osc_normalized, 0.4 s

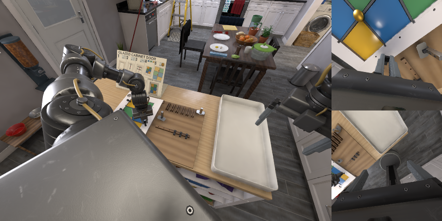R 456 -25 1305, 0 0 -100, 0 -100 0, 110. L 314 492 954, 0 0 -100, 90 -43 0, 13. Base. Head 48 50. Camera 102 58 1616, 43 48 -77, 74 -67 0

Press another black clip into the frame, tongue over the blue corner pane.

[0.000, 0.000, 0.000, 0.000, 0.000, 0.000, -1.00, -0.270, 0.349, 0.003, -0.003, -0.001, 0.452, 1.00, 0.000, 0.000, 0.000, 0.000, 0.000]
